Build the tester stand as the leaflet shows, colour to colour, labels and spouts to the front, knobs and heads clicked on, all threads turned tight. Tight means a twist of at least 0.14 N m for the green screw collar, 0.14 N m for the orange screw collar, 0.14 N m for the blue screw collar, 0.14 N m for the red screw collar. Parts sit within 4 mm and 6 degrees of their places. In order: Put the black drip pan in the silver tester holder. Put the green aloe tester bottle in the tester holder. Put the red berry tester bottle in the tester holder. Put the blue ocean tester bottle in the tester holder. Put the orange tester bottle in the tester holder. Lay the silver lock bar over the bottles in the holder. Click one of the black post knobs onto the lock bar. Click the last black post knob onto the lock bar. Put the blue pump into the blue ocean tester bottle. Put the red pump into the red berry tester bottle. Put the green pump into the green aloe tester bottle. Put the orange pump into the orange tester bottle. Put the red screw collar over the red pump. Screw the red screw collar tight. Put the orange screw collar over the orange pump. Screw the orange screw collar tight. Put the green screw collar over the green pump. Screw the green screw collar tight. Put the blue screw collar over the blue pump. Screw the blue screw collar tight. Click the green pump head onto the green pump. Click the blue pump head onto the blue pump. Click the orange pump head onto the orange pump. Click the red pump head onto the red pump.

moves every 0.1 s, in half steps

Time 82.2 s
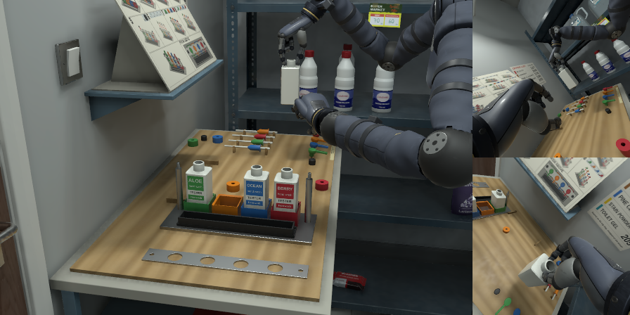C521 R541564638499600499401499486012t516528624i516564625m506545562r490543556l478542551e628565662 L548588557483564575515577437024t515480624i515426626m507457574r490460566l478461560e586567435

R501498498t501516495i502483494 B500500576
L501498498 B500500578
R501498498502498501500 B500500580
L501500498 B500500581
R500500500500500500500 B500500582
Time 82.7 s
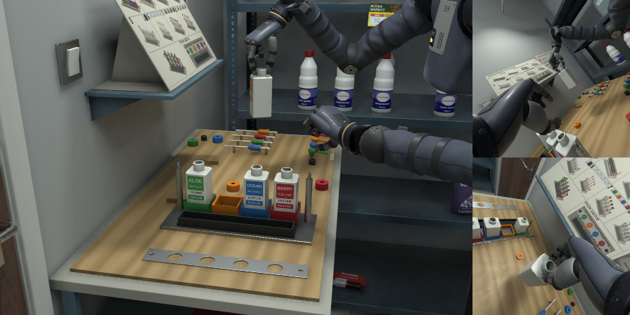C521 R517564601499600500410499456012t516527624i515564625m506545562r490543556l478542551e593565650 L548588526461564566533577445024t515480624i515426626m507457574r490460566l478461560e620567421

B500500582
B500500581
B500500579
B500500577
B500500574
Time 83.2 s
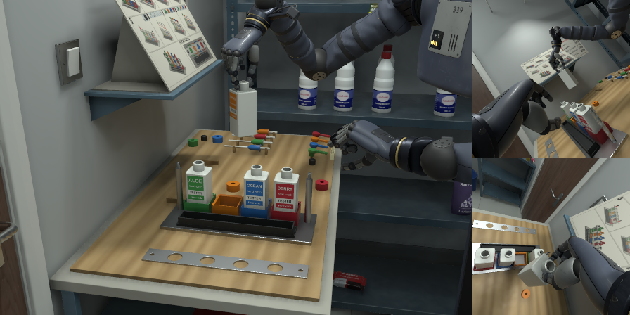C521 R506564558500600500427499431012t516527624i515564625m506545562r490543556l478542551e563565628 L557588496443564551548577457024t515480624i515426626m507457574r490460566l478461560e658567418

B500500570
B500500565
B500500560
B500500554
R501498503 L499500502 B500500547
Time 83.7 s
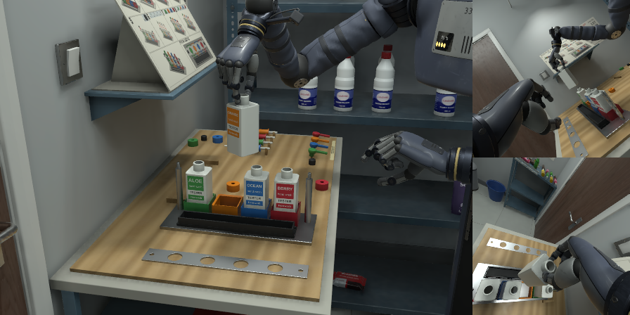C521 R506564525500600500445499416012t516527624i515564625m506545562r490543556l478542551e544565605 L570588476433564536557577470024t515480624i515426626m507457574r490460566l478461560e688567424

Rt500517496 B500500541
B500500534
B500500527
R501500503 B500500519
L499500502 B500500511
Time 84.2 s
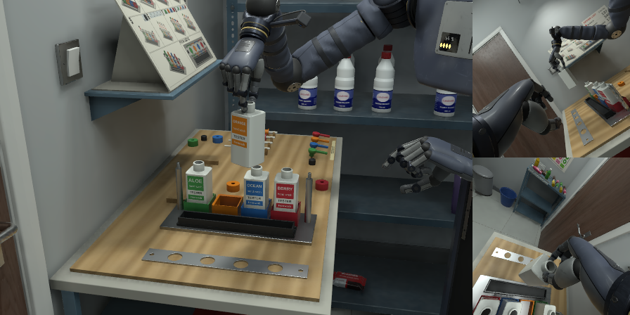C521 R508564510500600499455499411012t515527624i515564625m506545562r490543556l478542551e537565592 L578588468429564529560577476024t515480624i515426626m507457574r490460566l478461560e701567430

R498500503
hold
hold
hold
hold
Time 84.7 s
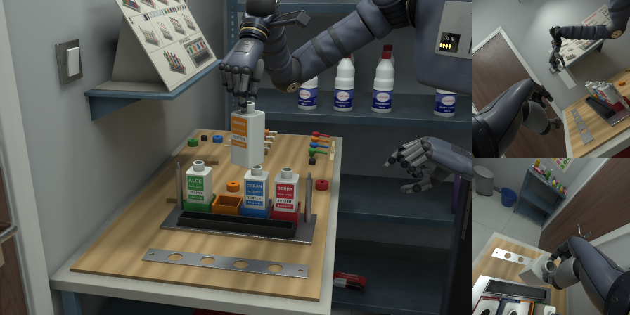C521 R508564510500600499455499411012t515527624i515564625m506545562r490543556l478542551e537565592 L578588468429564529560577476024t515480624i515426626m507457574r490460566l478461560e702567430

R484492516500490500500
R467488535500482500500
R451496559500480500500
R446512577500482500500
R459538583500486500500
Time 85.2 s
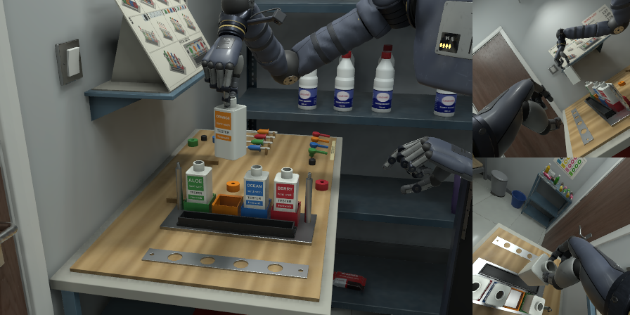C521 R497565524500600499469499405012t515527624i515564625m506545562r490543556l478542551e537562601 L577588468429564529560577476024t515480624i515426626m507457574r490460566l478461560e702567430

R477560578500488500500
R492576567500482500500
R502586554500474500500
R505592539500468500500
R506592528502468501500
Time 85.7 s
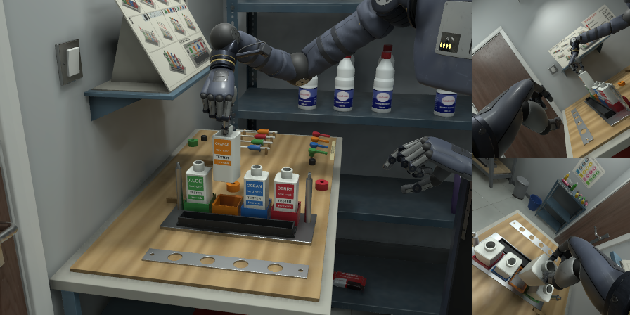C521 R496588539500600499491499400012t514527624i515564625m506545562r490543556l478542551e547566615 L578588468429564529560577476024t515480624i515426626m507457574r490460566l478461560e702567430

R503578517502474501500e519522501
R503558507500482500500
R502532501500490500500
hold
hold
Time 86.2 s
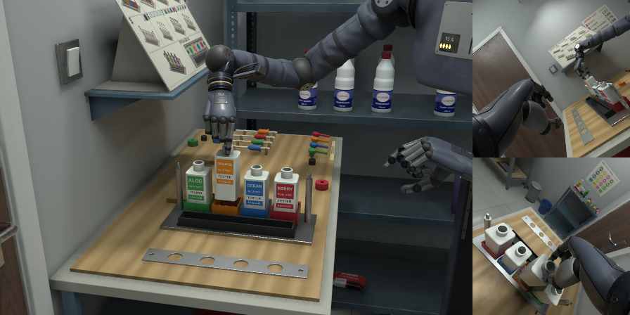C521 R496599541500600500503500400012t514527624i515564625m506545562r490543556l478542551e550570615 L578588468429564529560577476024t515480624i515426626m507457574r490460566l478461560e702567430

hold
hold
hold
hold
R499498497
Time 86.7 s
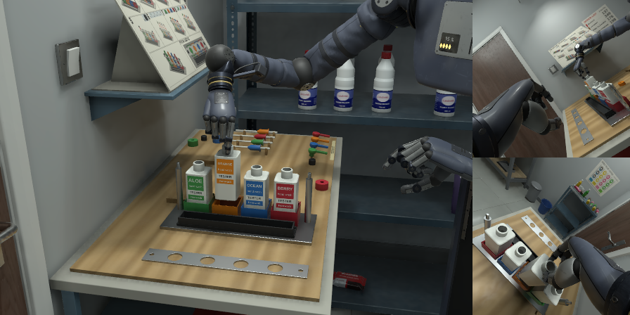C521 R496599541500600500503500400012t514527624i515564625m506545562r490543556l478542551e550570615 L578588468429564529560577476024t515480624i515426626m507457574r490460566l478461560e702567430

hold
hold
hold
R501502503500502500500
R501504503500504500500
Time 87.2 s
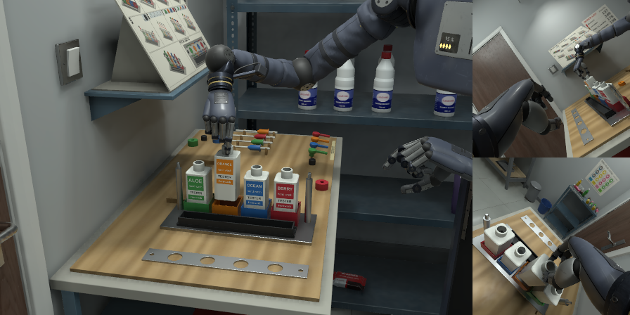C521 R496599541500600500502500400012t514527624i515564625m506545562r490543556l478542551e550570615 L578588468429564529560577476024t515480624i515426626m507457574r490460566l478461560e702567430

R501508503t502518495
R502512501
R500518500
R500522500
R501528498
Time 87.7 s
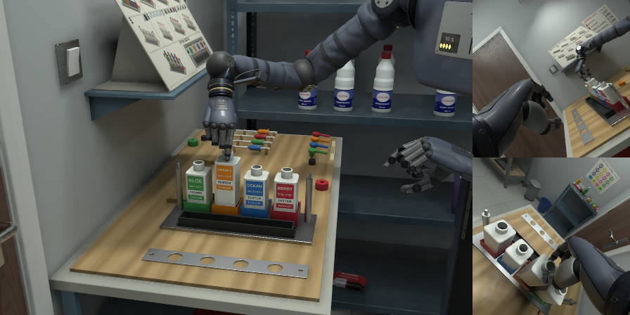C521 R496604541500600500501500400012t515527624i515564625m506545562r490543556l478542551e551571615 L578588468429564529560577476024t515480624i515426626m507457574r490460566l478461560e702567430

R499532497501500498500
R499532497503500499500
R498526499
R498516499
R500508500
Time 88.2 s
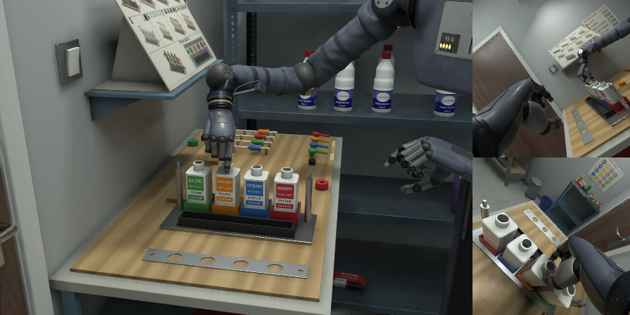C521 R496610541500600501501501400012t515527624i515564625m506545562r490543556l478542551e552573614 L577588468429564529560577476024t515480624i515426626m507457574r490460566l478461560e702567430

hold
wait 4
Rt501509498i501492498
R500498500t499500500i500499500
R500496500t500498500i500502500
R501492498t500497500i500502500
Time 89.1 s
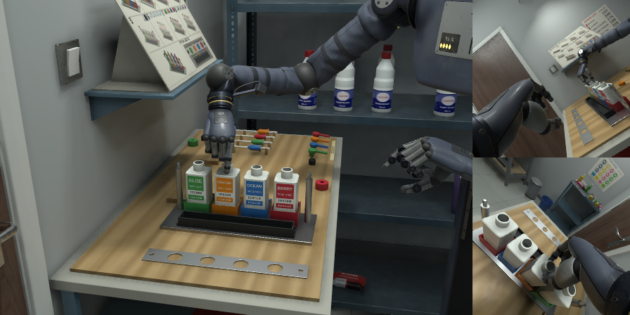C521 R496610541500600501501501400015t514525625i515565625m506545562r490543556l478542551e553573614 L578588468429564529560577476024t515480624i515426626m507457574r490460566l478461560e702567430

R501478496501502498500t500497500i500504500
R500464493t500494500i500507500m500500502r500499502l500499501
R499472494t501496500m500499506r501496503l500500503
Rm500500507r500499505l500499504
Rm500500506r500499504l501497504
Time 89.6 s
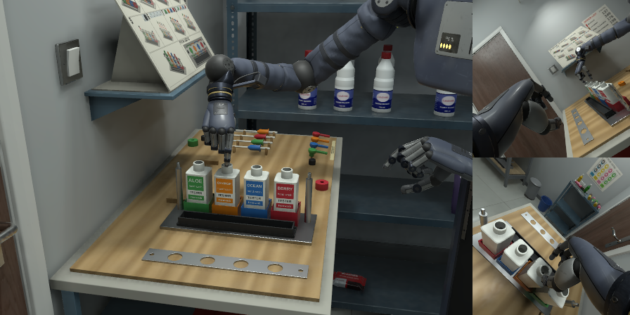C521 R496605540501600502500502400023t515520625i515572625m506544567r490540559l478541553e551571613 L578588468429564529560577476024t515480624i515426626m507457574r490460566l478461560e702567430

Rm500500506r500502505l501498505
Ri500501500r500500502l500500501
Rt500497501i500505501m500500502r500499501l500501500
Rt500487502i500516502m500500501r500499501
Rt500476500i500522500l501500501
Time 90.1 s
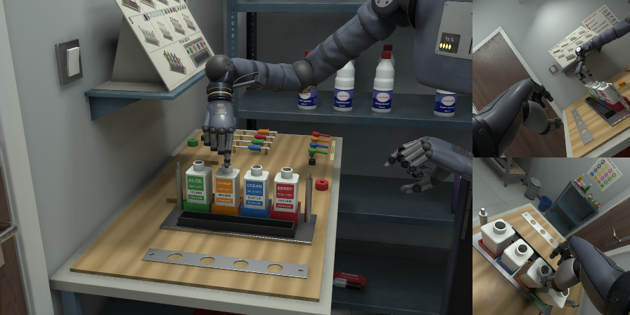C521 R496605540501600502500502400031t515516626i515579627m507544573r490540563l478540556e551571613 L578588468429564529560577476024t515480624i515426626m507457574r490460566l478461560e702567430

Rt500473498i500526497m500499501r500500502
Rt500480497i500518497r500500502l500500502
Rr500500502l500500502
Rt500496499
Rr500500501
Rl501499501
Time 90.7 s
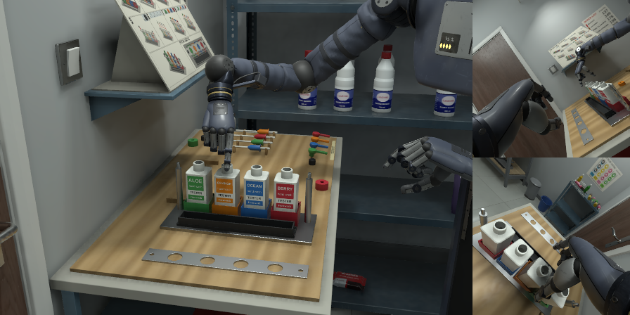C521 R496605540501600502500502400072t515488623i515605624m507543574r490540566l479539559e551571613 L578588468429564529560577476024t515480624i515426626m507457574r490460566l478461560e702567430

hold
hold
R498502470499504502500t500504501i500491502
R498506438499510502500t500512501i500483499
R497516418500510500500i500484497
R498530410500510500500t500512499i500488491
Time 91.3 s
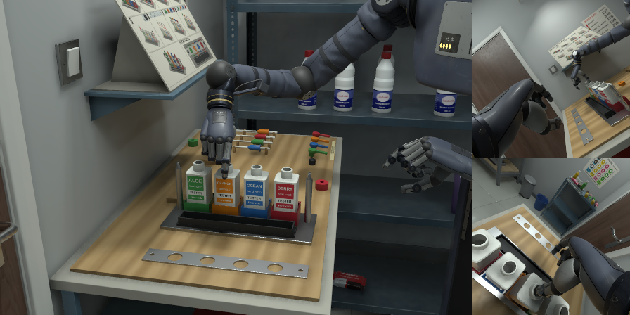C521 R495608526501600501494501400053t515498624i515588622m507543574r490540566l479539560e549574605 L578588468429564529560577476024t515480624i515426626m507457574r490460566l478461560e702567430

R499540408499510502500t500510494
R502554407497508501500t501513494i500496492
R503574398494506498500t502516502i500500503 L497502498
R503586384491506499500t504527507i501496504m500500498r500500498l500500498
R495572403494508501500t501517502i501488495m500500497r500500497l500500497 L496504485
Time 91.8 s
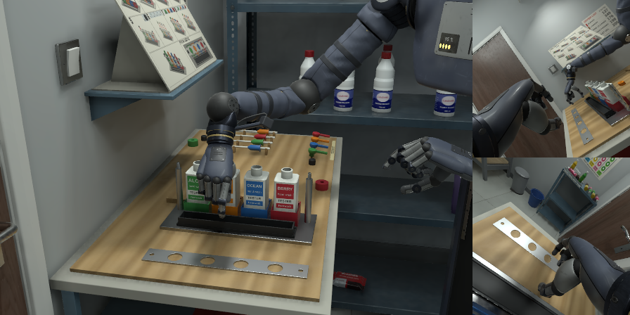C521 R495622501501600502487502401043t515505624i515582620m507543573r490540565l479539559e548579585 L577589467429564529560576476024t515480624i515426626m507457574r490460566l478461560e702567430

R502564422496508502500t500501498i500498494m500500501r500500501l500500501 L503498499
R504560443496510502500t500501492r500500502l500500502 L505496511
R502558451496510502500t500496492r500500502l500500502
R498556463t500502491
R497544479499504502500t500503498i500498499 L496502495
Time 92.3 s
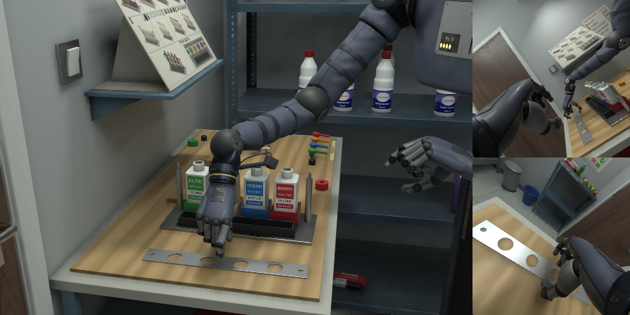C521 R495638486501600500480500402037t515511614i515582613m507543574r490540566l479539560e550580568 L578588468429564529560577476024t515480624i515426626m507457574r490460566l478461560e702567430

R500522493t500507501i501493498m500500497r500500498l500501498
R502506501t500501498i500501500m499500500r499500500l501500500
Rt500499497r499500500
Rm500500502r500500501l500500501
Rt500499498i500501500
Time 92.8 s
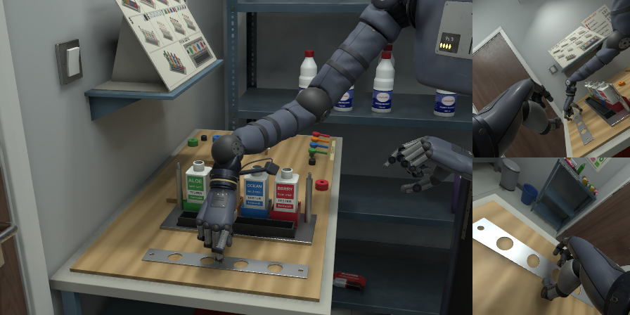C521 R495640486500600500479500402036t515512612i515582613m506543574r490540566l479539560e551580567 L578588468429564529560577476024t515480624i515426626m507457574r490460566l478461560e702567430

hold
hold
hold
hold
hold
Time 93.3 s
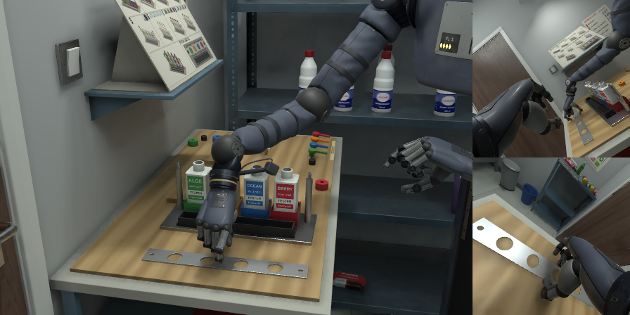C521 R495640486500600500479500402035t516512611i515582613m506543575r490540566l478539560e551581567 L578588468429564529560577476024t515480624i515426626m507457574r490460566l478461560e702567430

R502504501
R502508504
R502514504
R501520503
R500520500
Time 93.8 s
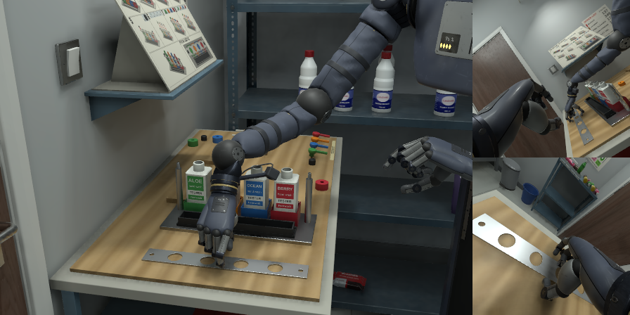C521 R495643487500600500479500402035t516512611i515582613m506543575r490540566l478539560e552581567 L578588468429564529560577476024t515480624i515426626m507457574r490460566l478461560e702567430

R498518499
R499514497
R500510500
R502504501
hold
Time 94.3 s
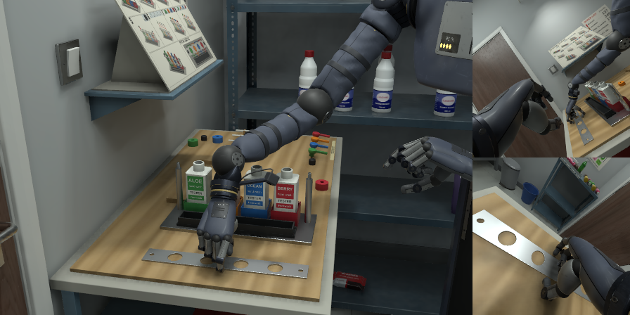C521 R495646486500600500479500402035t515512611i515582613m506543575r490540566l478539560e552581565 L578588468429564529560577476024t515480624i515426626m507457574r490460566l478461560e702567430

Rt499499500
Rt499499501
hold
Ri500501500
hold
R499504502
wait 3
Rt500498500
Rt501501498i501497497
R499506502t501505495i501495495
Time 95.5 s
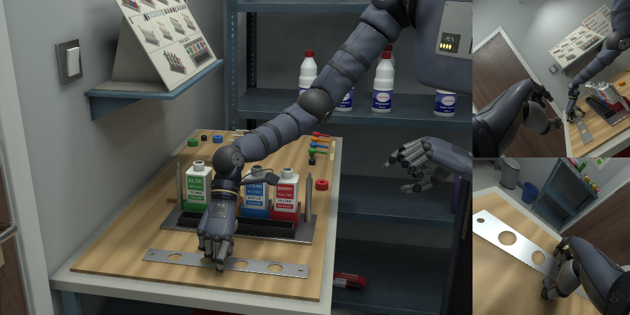C521 R495646486500600500479500402034t515513610i516580611m506543575r490540566l478539560e552581565 L578588468429564529560577476024t515480624i515426626m507457574r490460566l478461560e702567430

R499508502i501495496
Ri501496498
R501502498t501505499i500501500
Rt501505499
Rt501505500
